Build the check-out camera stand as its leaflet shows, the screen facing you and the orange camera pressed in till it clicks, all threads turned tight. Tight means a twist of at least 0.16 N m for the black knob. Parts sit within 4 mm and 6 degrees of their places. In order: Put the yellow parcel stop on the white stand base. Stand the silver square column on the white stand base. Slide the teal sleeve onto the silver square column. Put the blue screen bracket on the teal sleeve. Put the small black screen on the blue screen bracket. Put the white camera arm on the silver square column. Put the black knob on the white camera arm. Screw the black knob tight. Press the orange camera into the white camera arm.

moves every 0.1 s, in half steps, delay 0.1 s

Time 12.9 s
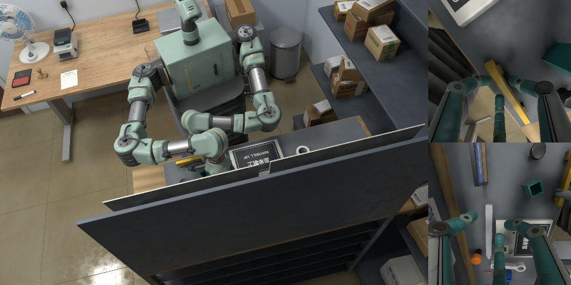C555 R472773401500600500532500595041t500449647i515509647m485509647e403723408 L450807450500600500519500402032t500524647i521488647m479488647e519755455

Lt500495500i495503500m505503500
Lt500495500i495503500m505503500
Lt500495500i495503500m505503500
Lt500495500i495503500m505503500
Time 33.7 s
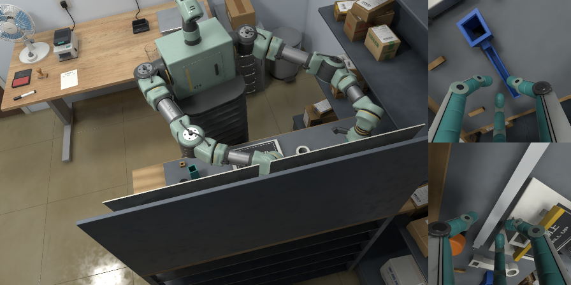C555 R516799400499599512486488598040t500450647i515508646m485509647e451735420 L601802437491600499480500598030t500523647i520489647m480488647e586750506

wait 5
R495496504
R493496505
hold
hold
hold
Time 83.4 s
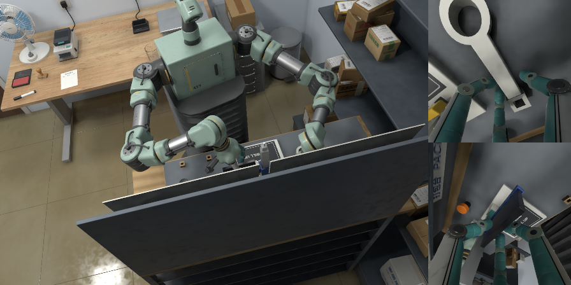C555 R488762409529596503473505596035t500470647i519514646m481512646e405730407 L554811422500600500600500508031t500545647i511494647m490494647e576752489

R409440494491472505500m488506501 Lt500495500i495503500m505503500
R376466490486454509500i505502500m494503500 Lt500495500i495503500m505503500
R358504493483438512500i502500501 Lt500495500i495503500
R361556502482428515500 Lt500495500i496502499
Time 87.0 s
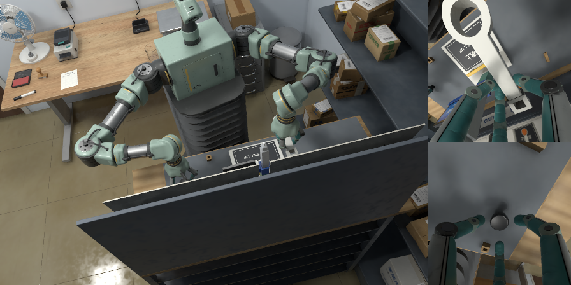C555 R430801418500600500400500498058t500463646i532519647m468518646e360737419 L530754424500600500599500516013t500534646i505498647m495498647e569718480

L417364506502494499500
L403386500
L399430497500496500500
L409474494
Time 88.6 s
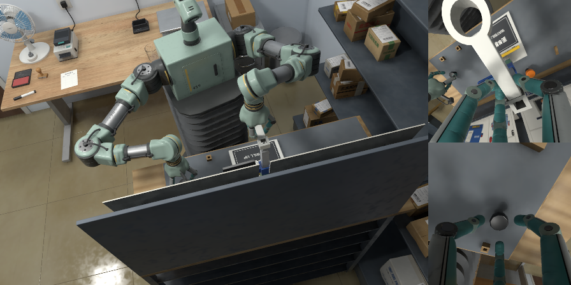C555 R430801418500600500400500498058t500463646i532519647m468518646e360737419 L506737423500600502598499520013t500534646i505498647m495498647e551702470

L501512504
L501512504
L501512504
L501512504
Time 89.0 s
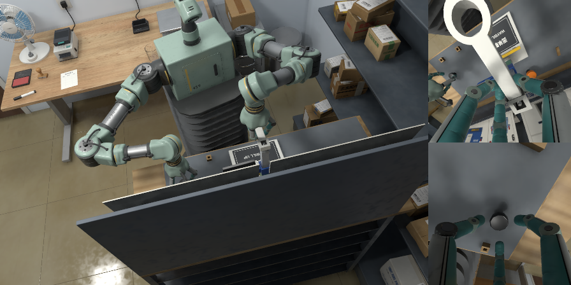C555 R430801418500600500400500498058t500463646i532519647m468518646e360737419 L506739423500600503598500520013t500534646i505498647m495498647e552704470

L501512504
L501510504
L501510504
L501508504
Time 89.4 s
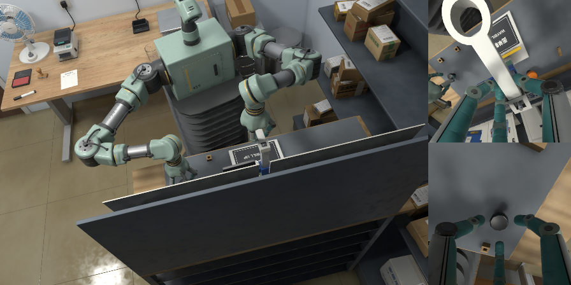C555 R430801418500600500400500498058t500463646i532519647m468518646e360737419 L506741423500600503598500520013t500534646i505498647m495498647e552706469

L501510504
hold
L501504504
hold
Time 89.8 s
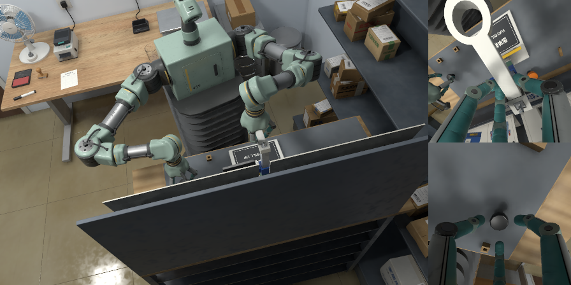C555 R430801418500600500400500498058t500463646i532519647m468518646e360737419 L506743423500600503598500520013t500534646i505498647m495498647e553707469

hold
hold
Lt500492497i478512482m522512482
Lt500527500i507495500m493495500
hold
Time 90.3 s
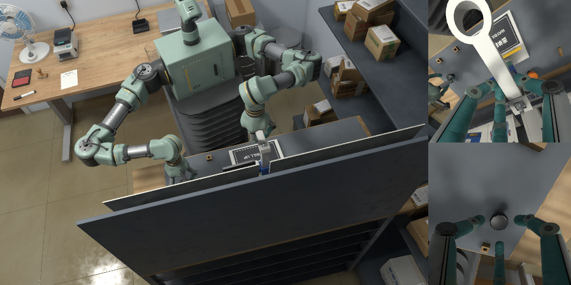C555 R430801418500600500400500498058t500463646i532519647m468518646e360737419 L506743423500600503598500520015t500536646i505499647m495499647e553707469

Lt500527499i506493500m493493500
Lt500515499i507495499m493494499
Lt500506502i508495500m492495500
Li510494501m490494501
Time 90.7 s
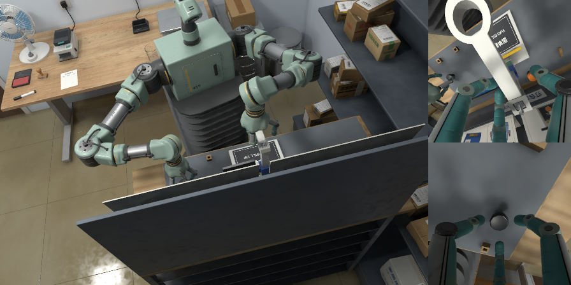C555 R430801418500600500400500498058t500463646i532519647m468518646e360737419 L506743423500600503598500520048t500566645i512493646m487492645e553708469

Lt500502502
Lt500505501
Lt500507500
Lt500507500
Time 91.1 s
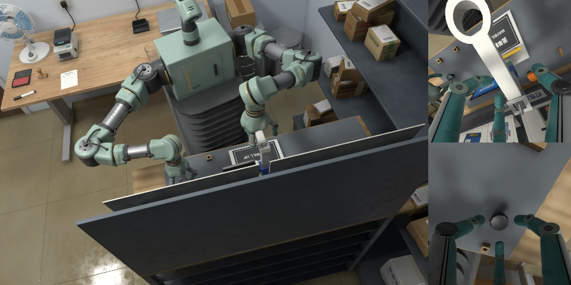C555 R430801418500600500400500498058t500463646i532519647m468518646e360737419 L506743423500600503598500520065t500572648i521488647m479487647e553708469

Lt500508499
Lt500508499
hold
Lt500503499
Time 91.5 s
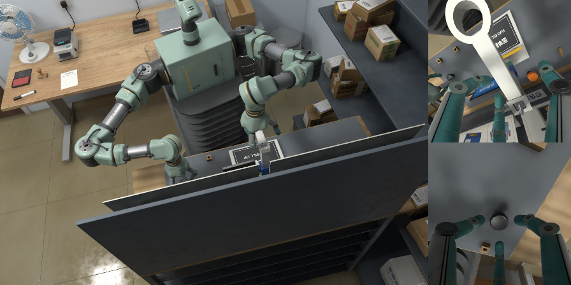C555 R430801418500600500400500498058t500463646i532519647m468518646e360737419 L506743423500600503598500520071t500581647i521488647m478487647e553708469

hold
L502498506
hold
hold
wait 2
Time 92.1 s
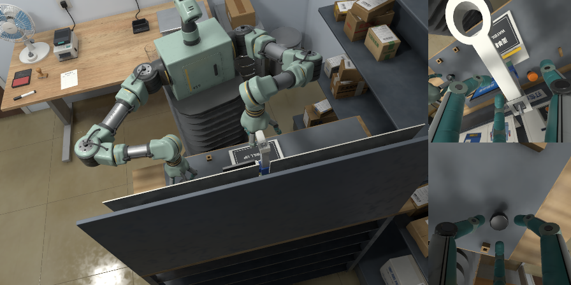C555 R430801418500600500400500498058t500463646i532519647m468518646e360737419 L506743423500600503598500520072t500582646i521488647m478487647e553708469

R503512501t500505500i495497500m504498500 L505476502500502500500t500501500
R504528501500498500500 L516454503498504501500
R504538501t500505500i495497500m504498500 L549440506491512503500
R503536503t500505500i495497500m504498500 L588448509482520504500
R503524503t500505500i495497500m504498500 L622488508475528507500
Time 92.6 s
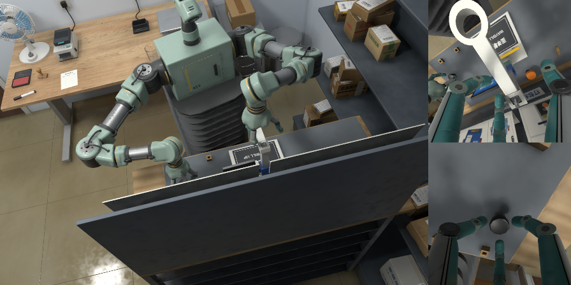C555 R430806418500600500400500497047t500468646i527516647m472516646e360740419 L510737423499600501599501517073t500583646i521488647m478487647e557703474

Rt500505500i495497500m504498500 L637534505470532506500
Rt500505500i495497500m504498500 L635580499468536505500
Rt500505500i495497499m504498500 L624608493467536503500
Rt500502500i499499499m501499500 L612622488466536501500
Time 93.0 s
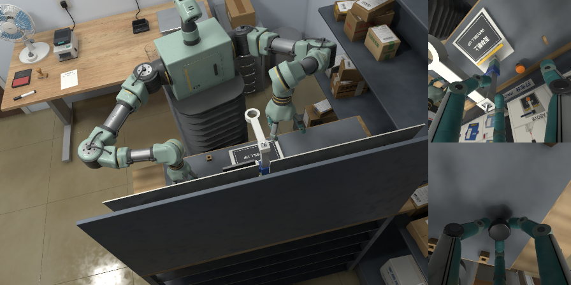C555 R430808418500600500400500497037t500474647i522513647m476514646e361741419 L528740423495599487600505501073t500583646i521488647m478487647e570709483

Rt500506497i490494495m509494496 L605624485466536501500
Rt500513494i482489491m517490492 L598618485466532499500
Ri482489491m518490492 L591608487468530499500
L573586491473524497500
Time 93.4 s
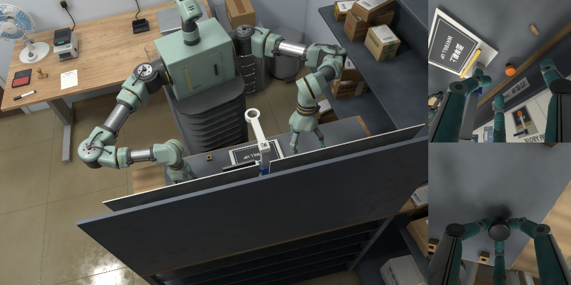C555 R430808418500600500400500497033t500476646i520512646m477513646e360741419 L548763419489594469597504477073t500583646i521487647m478487647e584733499

L553562494480518498500e516566541
Ri483491492 L530534496
hold
L504504501497500499500
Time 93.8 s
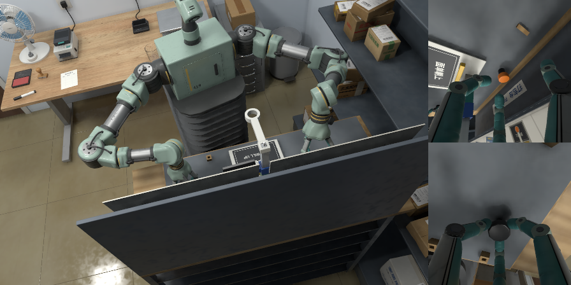C555 R431808418500600500400500497033t500476646i520512646m477513646e360741419 L556773418486591461595501468073t500583646i521487647m478487647e587741505

hold
hold
hold
hold
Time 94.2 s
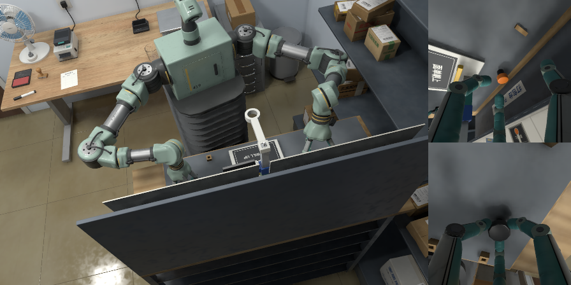C555 R430808418500600500400500497033t500476646i520512646m477513646e361741419 L557773418486591460595500468073t500583646i521487647m478487647e587741505

hold
L496496501
hold
hold
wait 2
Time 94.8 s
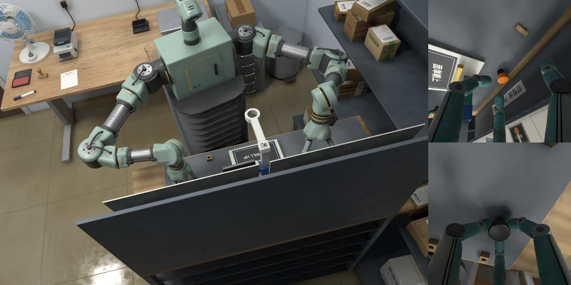C555 R430808418500600500400500497033t500476646i520512646m477513646e361741419 L556773418486591460595500468073t500583646i521487647m478487647e587741505

R503478501500498500500
R511458500500494500500
R526432502499486498500
R544416504500476500500 L499498503
R565398503500462500500
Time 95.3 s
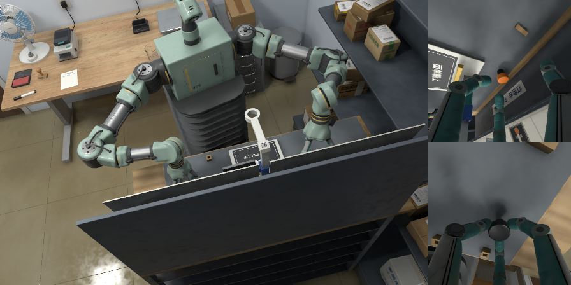C555 R433802418501600500400501493033t500476646i520512646m477513646e363736417 L556773418486591460595500468073t500583646i521487647m478487647e587741505

R584384503500450500500
R596376502500444500500
R601372505499442498500
R601372505500440500500
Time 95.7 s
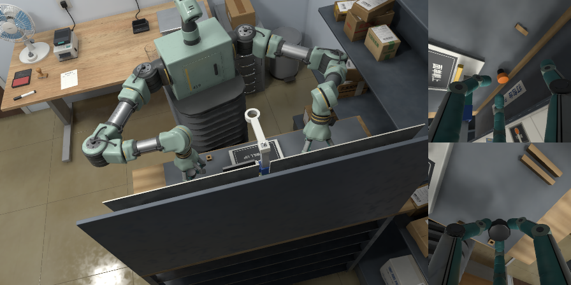C555 R444786418501600500404500471033t500476646i520512646m477513646e373728413 L556773418486591460595500468073t500583646i521487647m478487647e587741505

R603372504499440498500
R606374501499440498500
R610378500499440498500
R613382496499438498500
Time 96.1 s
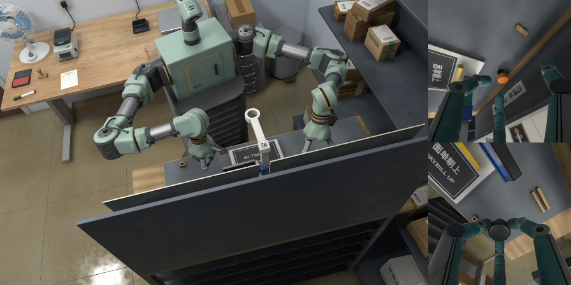C555 R463763418501600500422501438033t500476646i520512646m477513646e395709411 L556773418486591460595500468073t500583646i521487647m478487647e587741505

R616386493500438500500
R618390493499438498500
R621392489499438498500
R623396489497438499500
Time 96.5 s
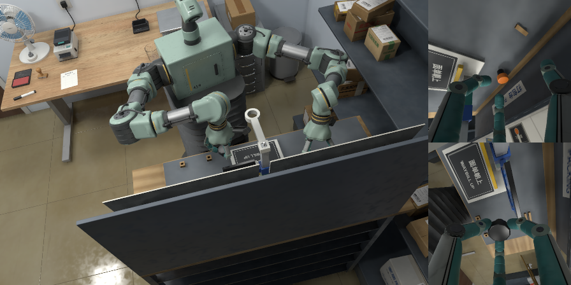C555 R482745417501600501448501415033t500476646i520512646m477513646e414695416 L557773418486591460595500468073t500583646i521487647m478487647e587741505

R625402488497440499500
R621414489497442499500t500514494i482491492m518490491
R611430491497448497500t500516493i480490490m520489490
R583460494499460496500t500518492i478488488m522487488
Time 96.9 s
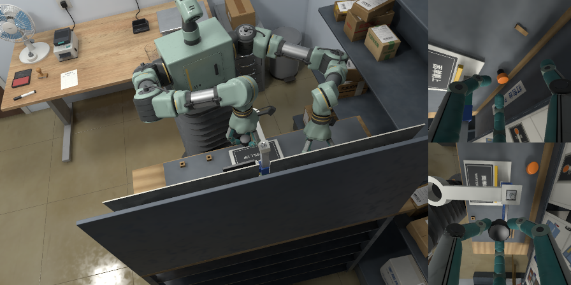C555 R500732415501600501475501403033t500476646i520512646m477513646e431686424 L557773418486591460595500468073t500583646i521487647m478487647e587741505

R554488496499474496500i477487487m524487487
R525504498499486498500
Rt500512495i483491492m517490492
hold
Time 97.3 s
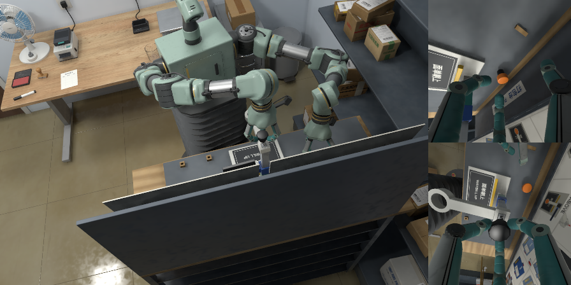C555 R512728414502600501493501400033t500476646i520512646m478513646e444685431 L557773418486591460595500468073t500583646i521487647m478487647e587741505

hold
R497498503
hold
hold
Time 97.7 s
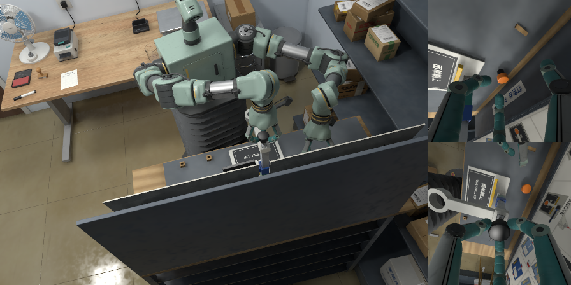C555 R513728414502600501494501400033t500476646i520512646m478513646e445685432 L557773418486591460595500468073t500583646i521487647m478487647e587741505

hold
R492500501
hold
R492498501
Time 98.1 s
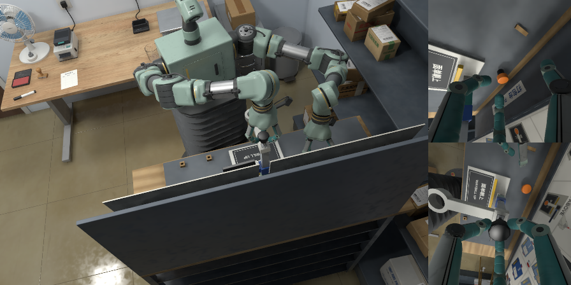C555 R512728414502600500494501400033t500476646i520512646m478513646e444685431 L557773418486591460595500468073t500583646i521487647m478487647e587741505

hold
hold
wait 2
R496502501498500501500
R498506501
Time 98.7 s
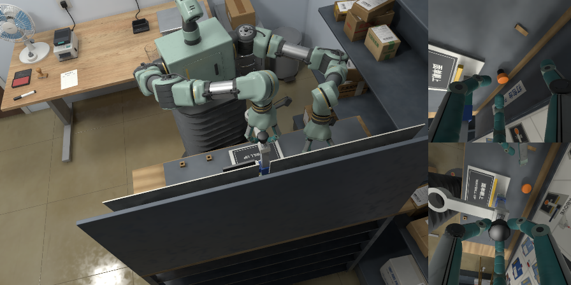C555 R512728413502600500494501400033t500476646i520512646m478513646e444685431 L557773418486591460595500468073t500583646i521487647m478487647e587741505

R501510502496500501500i483492493
R501510502
R499510503
R496510501
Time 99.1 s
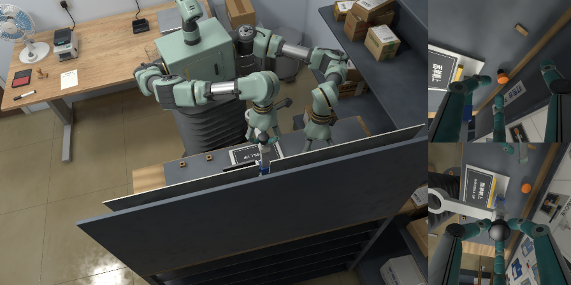C555 R513730413501600499494499400033t500476646i520512647m478513646e444685431 L557773418486591460595500468073t500583646i521487647m478487647e587741505

R496510501
R496510501
R496510501
R496510501
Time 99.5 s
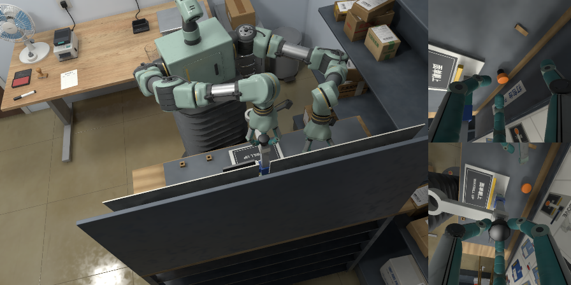C555 R513732413501600499494499400033t500476646i520512647m478513646e444686430 L557773418486591460595500468073t500583646i521487647m478487647e587741505

hold
R494502502
Rt500514494i481490490m519489490
Rt500516493i478489489m522488489
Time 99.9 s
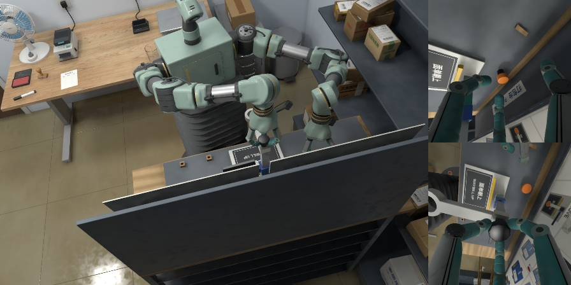C555 R513733413501600499494499400033t500476646i520512646m478513646e444687430 L557773418486591460595500468073t500583646i521487647m478487647e587741505

Rt500518492i476488487m524486487
hold
R496502501500508500500t500518491i476487486m525486486
R496502501500524500500i475487486
R496502501502554499500e509516497
R496502501502592499500
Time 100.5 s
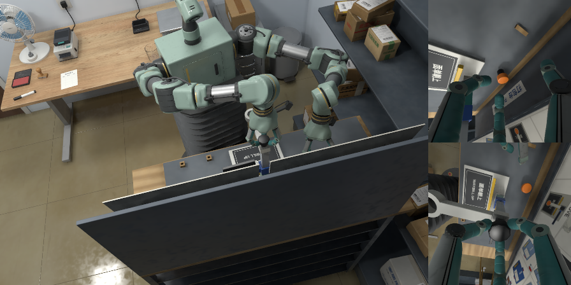C555 R513733413502600499487499401032t500477645i520512646m478514646e444687429 L557773418486591460595500468073t500583646i521487647m478487647e587741505

R494502502504626499500t500518492
R494502502502646499500
R494502502504654499500
R494502502502656499500
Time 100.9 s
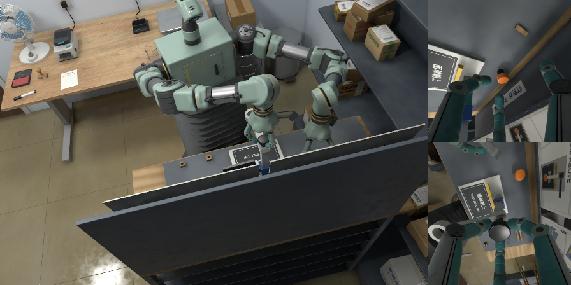C555 R513733413502600499437500422032t500477645i520512646m478514646e444689429 L557773418486591460595500468073t500583646i521487647m478487647e587741505

R495502504503656497500e507522489
R495502504503656497500
R497502503503656497500
R496502501504656499500
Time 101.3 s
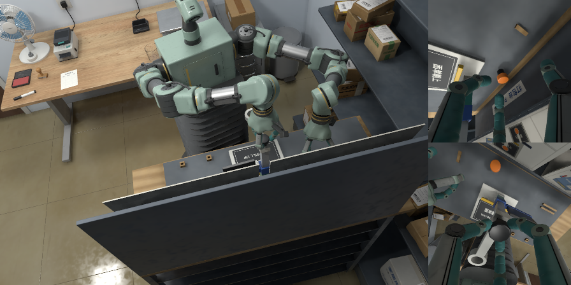C555 R513733413502600499400502508032t500477645i520512646m478514646e444691427 L557773418486591460595500468073t500583646i521487647m478487647e587741505

R497502503502656499500
R497502503502656499500
R497502503501656497500e510524492
R497502503503656497500
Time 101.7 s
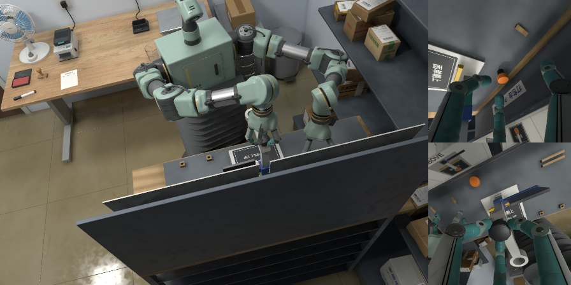C555 R512733413502600499433502574032t500477645i520512646m478514646e444693427 L557773418486591460595500468073t500583646i521487647m478487647e587741505

R496502501503656497500
R496502501503656497500
R498502501502656499500
R499502503502656499500e516526497
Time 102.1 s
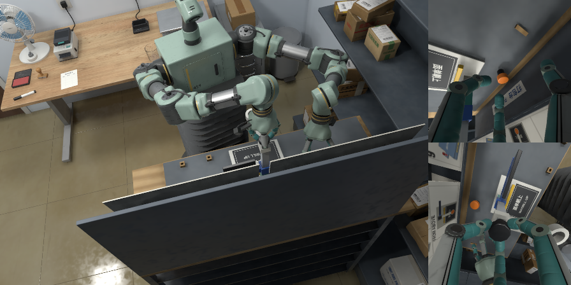C555 R512733413502600499522501597032t500477646i520512646m478514646e445696425 L557773418486591460595500468073t500583646i521487647m478487647e587741505

R499502503502656499500
R497502503501656497500
R496502501501656497500i474489487m524485486
R496502501501654497500
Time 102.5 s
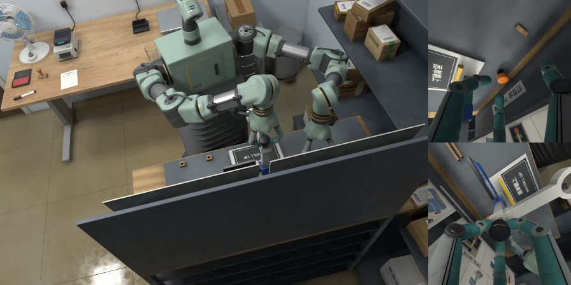C555 R513733413501600498583500556032t500477646i520512646m478514646e446699425 L557773418486591460595500468073t500583646i521487647m478487647e587741505

R496502501501644497500e505506502
R496502501501622497500
R496502501502594499500
R496500501502558499500
